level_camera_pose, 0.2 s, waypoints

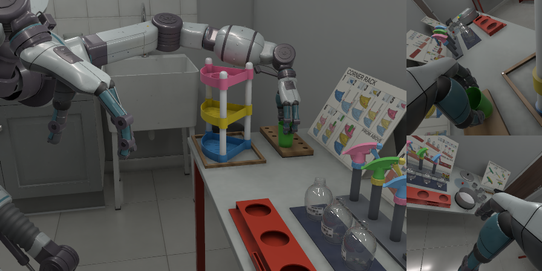R -195 266 694, 0 100 0, 94 0 -34, 119, tips 21 -14 152, 30 130 154, 6 130 155. L 288 525 1485, 0 100 0, -17 0 98, 49, tips 22 -22 153, 34 -91 154, 9 -92 154. Base. Camera 624, 0 35 94, 100 1 0
R451566423500600500594500466119t500500500i500500500m500500500 L572631621500600500483500598049t500500500i500500500m500500500 B500500500

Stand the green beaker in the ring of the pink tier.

R451567423 L572631621500600500483500598035t500490498i499506499m500507499
